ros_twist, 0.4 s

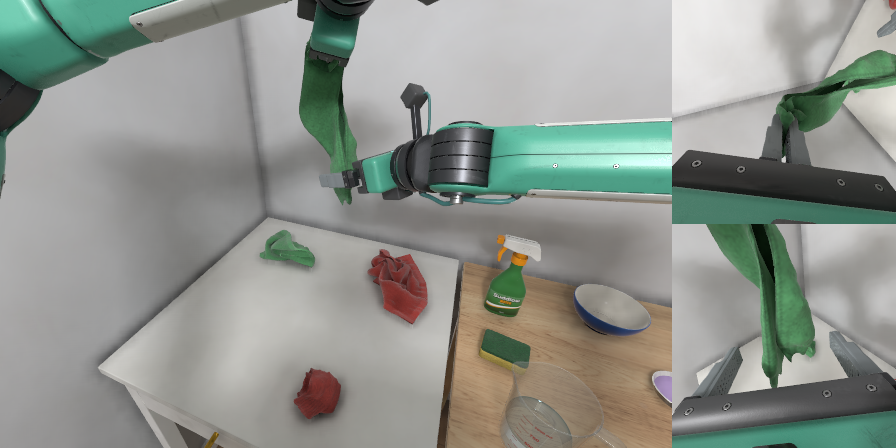R 646 96 1189, 60 71 -37, 76 -65 0, 104. L 647 138 1375, 81 33 -48, -53 7 -84, 5. Base. Head 12 32. Camera 143 19 1403, 83 18 -53, 21 -98 0

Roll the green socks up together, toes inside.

right_twist: {linear: {x: 0.004, y: 0.011, z: -0.007}, angular: {x: 0.00, y: 0.00, z: 0.00}}
right_gripper: {position: 0.084}
left_twist: {linear: {x: 0.000, y: 0.000, z: 0.000}, angular: {x: 0.00, y: 0.00, z: 0.00}}
left_gripper: {position: 0.005}
cmd_vel: {linear: {x: 0.000, y: 0.000}, angular: {z: 0.000}}
head: {pan: 0.00, tilt: 0.00}
